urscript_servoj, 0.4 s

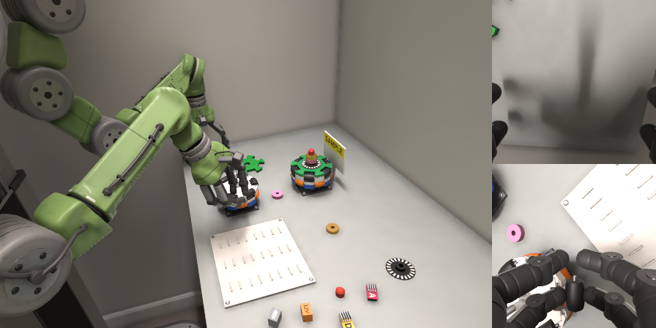R joints -47 -48 70 87 133 107 -38, 367 29 92, 41 11 -91, -58 -74 -35, 5, tips 18 -11 145, 18 10 144, -18 15 146, -18 -14 146. L joints 37 -26 48 90 122 145 87, 335 390 41, 0 0 -100, -100 -5 0, 122, tips 18 69 147, 18 -69 147, -18 -68 147, -18 69 147. Torso joints 721. Base. Camera 293 -544 513, 15 85 -51, 97 -24 -10
servoj([-0.8252, -0.8395, 1.2266, 1.5242, 2.3181, 1.8671, -0.6606]) # right
rq_move(244) # right
set_thumb([0.018, -0.011, 0.145]) # right
set_index([0.018, 0.010, 0.144]) # right
set_middle([-0.018, 0.015, 0.146]) # right
set_ring([-0.018, -0.014, 0.146]) # right
servoj([0.6494, -0.4588, 0.8430, 1.5645, 2.1303, 2.5394, 1.5244]) # left
rq_move(7) # left
set_thumb([0.018, 0.069, 0.147]) # left
set_index([0.018, -0.069, 0.147]) # left
set_middle([-0.018, -0.068, 0.147]) # left
set_ring([-0.018, 0.069, 0.147]) # left
set_torso([0.721])
set_base([0.000, 0.000, 0.0000])

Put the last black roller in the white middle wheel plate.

servoj([-0.8268, -0.7962, 1.1572, 1.5290, 2.4574, 1.7225, -0.7063]) # right
rq_move(245) # right
set_middle([-0.018, 0.010, 0.145]) # right
set_ring([-0.018, -0.009, 0.144]) # right
servoj([0.6497, -0.4594, 0.8429, 1.5653, 2.1308, 2.5392, 1.5244]) # left
rq_move(9) # left
set_thumb([0.018, 0.068, 0.147]) # left
set_index([0.018, -0.068, 0.147]) # left
set_middle([-0.018, -0.069, 0.147]) # left
set_base([0.000, 0.000, 0.0001])
